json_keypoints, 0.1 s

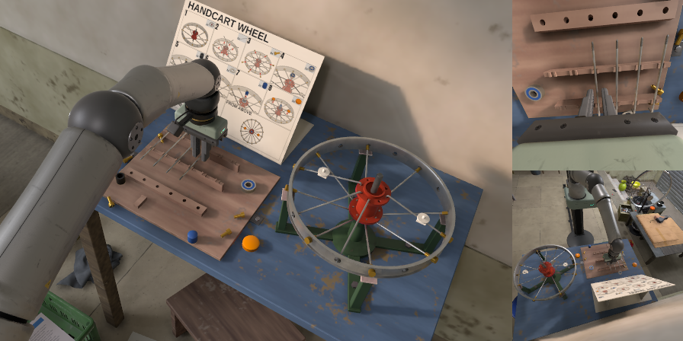R 729 110 34, 0 0 -100, 1 100 0, 14. Camera 37 -334 916, 61 26 -75, 48 -87 9
{"arm": {"points": [729.1, 110.2, 154.4, 728.5, 93.2, 34.4, 728.8, 127.6, 34.4]}}

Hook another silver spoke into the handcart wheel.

{"arm": {"points": [729.1, 110.2, 151.4, 728.5, 93.2, 31.4, 728.8, 127.6, 31.4]}}
